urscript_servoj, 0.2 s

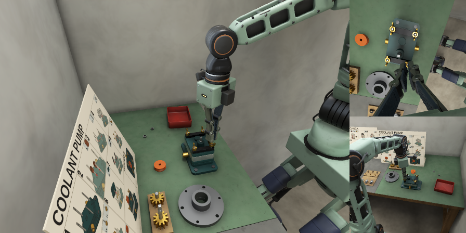R joints -19 12 -29 103 7 67 50, 462 -46 124, 0 0 -100, -89 -46 0, 6. Torso joints 243. Base. Camera 687 425 522, -19 -82 -54, -97 23 -2
servoj([-0.3349, 0.2147, -0.5093, 1.7971, 0.1148, 1.1615, 0.8797])
rq_move(245)
set_torso([0.243])
set_base([0.000, 0.000, 0.0000])

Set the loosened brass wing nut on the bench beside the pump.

servoj([-0.3408, 0.2093, -0.5067, 1.8065, 0.1132, 1.1547, 0.8883])
rq_move(214)
set_base([0.000, 0.000, -0.0001])
